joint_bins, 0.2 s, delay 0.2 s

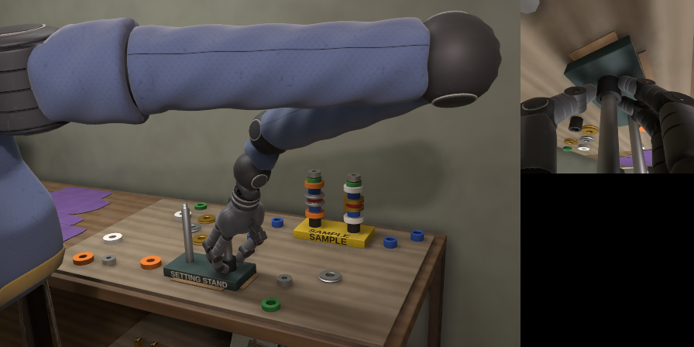R joints 98 73 -124 134 -43 -15 -5, 541 -291 64, 23 35 -90, -82 57 1, 27, tips 0 -25 176, 15 23 178, -15 25 178. Torso joints 785. Base. Camera -484 -818 612, 88 38 -29, 38 -92 -5

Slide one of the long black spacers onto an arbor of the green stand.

132 130 131 131 122 131 132 57 128 125 127 128 130 128 128 130 127 128 128 128 128
